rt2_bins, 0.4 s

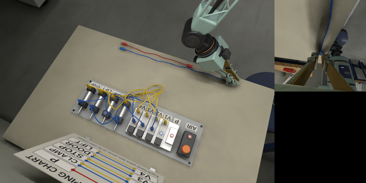R 450 310 29, -71 -4 -71, 6 -100 0, 12. Camera 647 814 839, 22 -31 -92, -90 -42 -8

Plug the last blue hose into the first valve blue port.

0 140 154 169 115 85 130 255
